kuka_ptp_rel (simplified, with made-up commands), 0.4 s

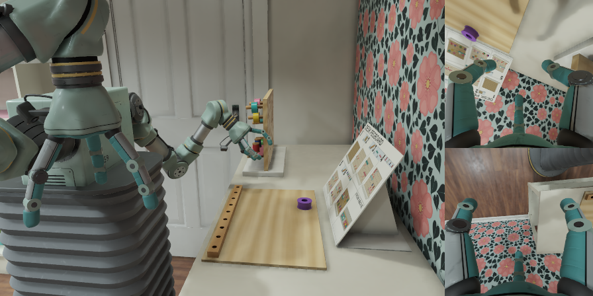R joints 143 77 -105 118 -129 156 104, 304 -410 351, 0 0 -100, 57 82 0, 142, tips 0 -82 147, 71 41 147, -71 41 147. L joints 8 39 37 120 94 -122 3, 449 501 149, 71 -2 -71, -57 57 -59, 87, tips 0 52 147, 44 -25 147, -45 -26 146. Torso joints 398. Base. Camera 565 -808 530, -19 95 -26, 98 19 -5

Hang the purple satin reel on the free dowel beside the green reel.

R: PTP_REL {A1 0.05, A2 0.06, A3 0.00, A4 0.08, A5 -0.02, A6 0.05, A7 -0.01}
L: PTP_REL {A1 16.14, A2 2.34, A3 -26.62, A4 -8.53, A5 0.55, A6 -7.44, A7 11.15}
L: GRIP(86.8)
